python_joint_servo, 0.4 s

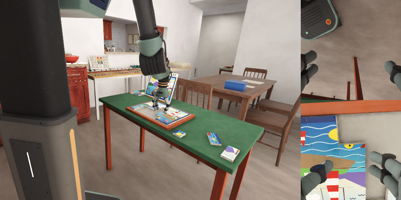R joints 3 13 78 13 -81 -56, 422 -332 59, 0 0 -100, 59 80 0, 54, tips 0 -36 146, 12 36 147, -12 35 147. L joints -23 14 125 13 -102 -110, 290 275 185, 0 0 -100, 47 88 0, 103, tips 0 61 145, 12 -59 147, -12 -59 147. Torso joints 873. Base. Camera -488 -393 422, 94 13 -32, 16 -99 5
right.servo_j([0.049, 0.226, 1.359, 0.226, -1.413, -0.981])
right.gripper.move(0.054)
right.move_thumb(0.000, -0.036, 0.146)
right.move_index(0.012, 0.036, 0.147)
right.move_middle(-0.012, 0.035, 0.147)
left.servo_j([-0.399, 0.242, 2.190, 0.227, -1.774, -1.913])
left.gripper.move(0.103)
left.move_thumb(0.000, 0.061, 0.145)
left.move_index(0.012, -0.059, 0.147)
left.move_middle(-0.012, -0.059, 0.147)
torso.move(0.873)
base.move(0.000, 0.000, 0.000)

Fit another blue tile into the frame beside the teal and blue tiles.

right.servo_j([0.005, 0.260, 1.413, 0.266, -1.421, -0.871])
right.gripper.move(0.061)
right.move_thumb(0.000, -0.040, 0.146)
right.move_index(0.012, 0.039, 0.147)
right.move_middle(-0.012, 0.039, 0.147)
left.servo_j([-0.402, 0.240, 2.193, 0.225, -1.773, -1.913])
left.gripper.move(0.104)
left.move_index(0.012, -0.060, 0.147)
left.move_middle(-0.012, -0.060, 0.147)
